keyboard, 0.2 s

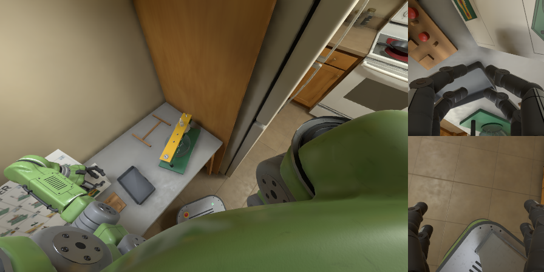R 314 1094 -168, 37 88 -29, -49 -8 -87, 126, tips 18 -74 147, 18 74 147, -18 74 147, -18 -74 147. L -517 688 148, 23 97 8, -31 0 95, 23, tips 19 19 147, 18 -19 147, -18 -19 147, -18 19 146. Base. Head -20 60. Camera 1661, 0 87 50, 100 0 0

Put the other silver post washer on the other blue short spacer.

L> a20 f12 s42 e2
